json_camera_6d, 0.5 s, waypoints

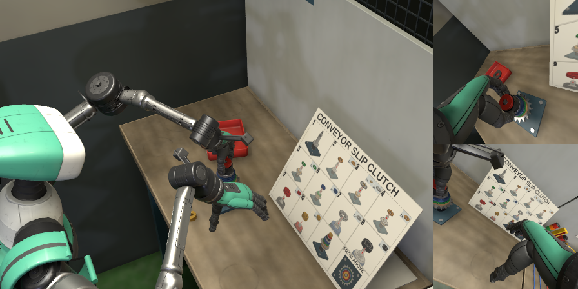R 45 172 1247, 7 77 64, 91 -31 27, 96, tips 15 -12 123, 21 106 124, 4 106 125, -12 107 122, -28 103 103. L 22 54 1491, 6 77 63, -25 62 -74, 35, tips 15 -21 124, 23 -72 125, 6 -71 125, -10 -43 56, -22 -42 51. Base. Camera 1117, -6 -77 -63
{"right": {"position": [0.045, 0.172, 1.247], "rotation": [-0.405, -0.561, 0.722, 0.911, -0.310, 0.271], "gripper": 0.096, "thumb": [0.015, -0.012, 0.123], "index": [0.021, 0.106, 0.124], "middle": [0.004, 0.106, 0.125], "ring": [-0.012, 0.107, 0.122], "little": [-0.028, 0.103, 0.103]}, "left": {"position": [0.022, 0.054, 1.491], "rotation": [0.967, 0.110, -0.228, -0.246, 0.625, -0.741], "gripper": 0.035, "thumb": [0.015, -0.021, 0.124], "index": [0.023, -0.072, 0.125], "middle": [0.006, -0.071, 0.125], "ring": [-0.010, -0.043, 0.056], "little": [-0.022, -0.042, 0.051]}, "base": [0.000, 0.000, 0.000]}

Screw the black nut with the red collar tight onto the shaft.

{"right": {"position": [0.045, 0.172, 1.247], "rotation": [-0.405, -0.561, 0.722, 0.911, -0.310, 0.271], "gripper": 0.096, "thumb": [0.015, -0.013, 0.122], "index": [0.021, 0.105, 0.124], "middle": [0.004, 0.106, 0.125], "ring": [-0.012, 0.107, 0.122], "little": [-0.028, 0.104, 0.102]}, "left": {"position": [0.023, 0.058, 1.495], "rotation": [0.844, 0.300, -0.445, -0.533, 0.561, -0.633], "gripper": 0.021, "thumb": [0.016, -0.035, 0.122], "index": [0.023, -0.065, 0.124], "middle": [0.006, -0.064, 0.123], "ring": [-0.011, -0.042, 0.056], "little": [-0.021, -0.041, 0.051]}, "base": [0.000, 0.000, 0.000]}
